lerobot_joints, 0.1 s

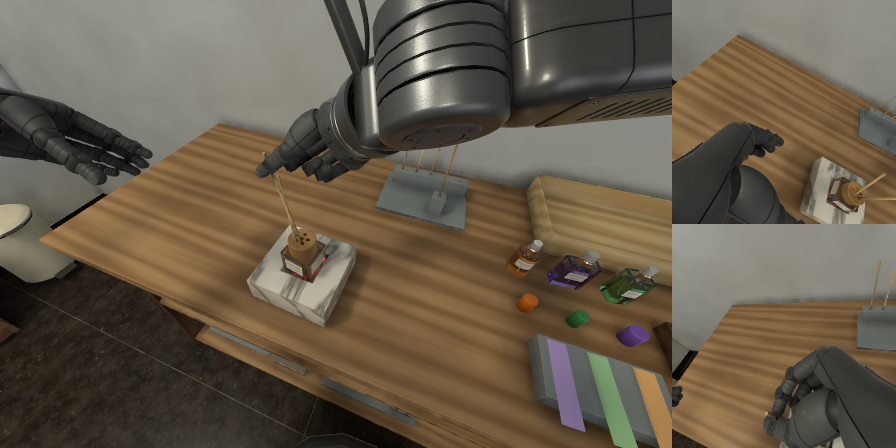R joints 142 31 -101 121 81 -57 146, 451 45 270, 13 77 -63, 90 -36 -25, 0, tips 18 26 125, 20 38 113, 5 34 93, -10 40 66, -21 40 59. L joints 82 63 -31 108 100 -90 77, 467 238 269, -13 -75 -64, -92 -15 36, 96, tips 15 12 123, 21 -106 124, 4 -106 125, -13 -107 122, -28 -104 102. Torso joints 176. Base. Head -4 36. Camera 167 -5 457, 69 -6 -72, -8 -100 1
{"right_j1.pos": 142.0, "right_j2.pos": 30.9, "right_j3.pos": -101.2, "right_j4.pos": 121.3, "right_j5.pos": 81.1, "right_j6.pos": -57.1, "right_j7.pos": 146.0, "right_grip.pos": 0, "right_thumb_x.pos": 18.2, "right_thumb_y.pos": 26.3, "right_thumb_z.pos": 125.0, "right_index_x.pos": 19.8, "right_index_y.pos": 38.2, "right_index_z.pos": 113.4, "right_middle_x.pos": 5.2, "right_middle_y.pos": 34.0, "right_middle_z.pos": 93.4, "right_ring_x.pos": -9.8, "right_ring_y.pos": 40.4, "right_ring_z.pos": 66.2, "right_little_x.pos": -21.1, "right_little_y.pos": 39.6, "right_little_z.pos": 59.2, "left_j1.pos": 82.2, "left_j2.pos": 63.3, "left_j3.pos": -31.1, "left_j4.pos": 107.8, "left_j5.pos": 99.9, "left_j6.pos": -90.2, "left_j7.pos": 77.2, "left_grip.pos": 100, "left_thumb_x.pos": 15.0, "left_thumb_y.pos": 12.0, "left_thumb_z.pos": 123.1, "left_index_x.pos": 21.1, "left_index_y.pos": -105.7, "left_index_z.pos": 124.2, "left_middle_x.pos": 4.0, "left_middle_y.pos": -106.2, "left_middle_z.pos": 125.3, "left_ring_x.pos": -12.6, "left_ring_y.pos": -106.9, "left_ring_z.pos": 121.5, "left_little_x.pos": -28.2, "left_little_y.pos": -104.4, "left_little_z.pos": 102.2, "t1.pos": 175.9, "forward.pos": 0.0, "left.pos": 0.0, "turn_left.pos": 0.0, "pan.pos": -4.4, "tilt.pos": 36.2}

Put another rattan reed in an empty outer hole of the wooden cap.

{"right_j1.pos": 139.9, "right_j2.pos": 31.6, "right_j3.pos": -104.5, "right_j4.pos": 124.8, "right_j5.pos": 74.6, "right_j6.pos": -55.2, "right_j7.pos": 150.4, "right_grip.pos": 0, "right_thumb_x.pos": 18.2, "right_thumb_y.pos": 30.8, "right_thumb_z.pos": 124.3, "right_index_x.pos": 18.9, "right_index_y.pos": 35.7, "right_index_z.pos": 111.7, "right_middle_x.pos": 5.2, "right_middle_y.pos": 33.9, "right_middle_z.pos": 93.8, "right_ring_x.pos": -9.8, "right_ring_y.pos": 40.3, "right_ring_z.pos": 66.0, "right_little_x.pos": -20.8, "right_little_y.pos": 39.6, "right_little_z.pos": 59.1, "left_j1.pos": 82.4, "left_j2.pos": 63.3, "left_j3.pos": -31.0, "left_j4.pos": 107.8, "left_j5.pos": 99.9, "left_j6.pos": -90.3, "left_j7.pos": 77.3, "left_grip.pos": 100, "left_thumb_x.pos": 15.0, "left_thumb_y.pos": 11.9, "left_thumb_z.pos": 123.1, "left_index_x.pos": 21.1, "left_index_y.pos": -105.6, "left_index_z.pos": 124.2, "left_middle_x.pos": 4.0, "left_middle_y.pos": -106.2, "left_middle_z.pos": 125.3, "left_ring_x.pos": -12.6, "left_ring_y.pos": -106.9, "left_ring_z.pos": 121.5, "left_little_x.pos": -28.2, "left_little_y.pos": -104.4, "left_little_z.pos": 102.2, "t1.pos": 175.2, "forward.pos": 0.0, "left.pos": 0.0, "turn_left.pos": 0.0, "pan.pos": -4.4, "tilt.pos": 36.2}
